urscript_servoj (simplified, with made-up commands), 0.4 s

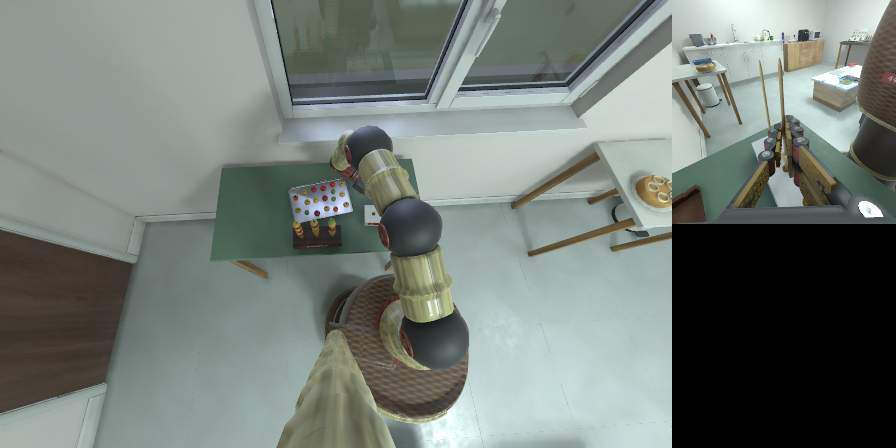R joints -27 63 27 63 -40 90 -17, 525 51 161, -32 -88 -35, -94 34 -1, 4. Torso joints 378. Base. Camera 35 206 1083, 35 6 -93, 18 -98 0
servoj([-0.4685, 1.0976, 0.4652, 1.1079, -0.6970, 1.5666, -0.3043])
rq_move(248)
set_torso([0.378])
set_base([0.000, 0.000, 0.0000])

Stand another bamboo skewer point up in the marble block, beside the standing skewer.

servoj([-0.4691, 1.1210, 0.4634, 1.0913, -0.6969, 1.5617, -0.3006])
rq_move(255)
